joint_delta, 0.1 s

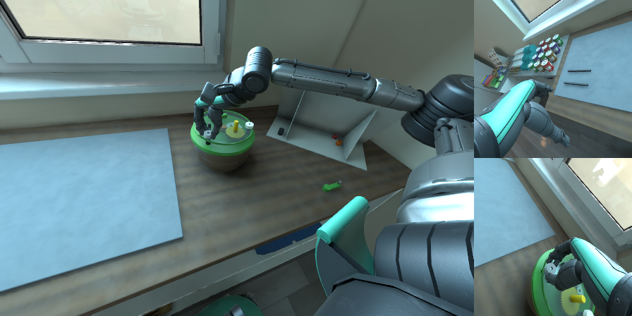R joints 126 76 -110 124 75 -57 38, 510 -230 156, 3 3 -100, 96 28 3, 16, tips 13 30 124, 24 60 125, 6 62 125, -10 43 56, -22 42 51. L joints 13 54 38 135 49 -115 37, 388 428 212, 0 0 -100, -86 -51 0, 96, tips 15 12 123, 21 -106 124, 4 -106 125, -13 -107 122, -28 -104 102. Torso joints 181. Base. Head -35 35. Camera 160 -51 448, 54 -47 -70, -56 -82 12

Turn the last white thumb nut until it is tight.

R510424489524373345853485t504521494i498491497m500492497r500500500l500500500 L499499499499499502499500 B500500500
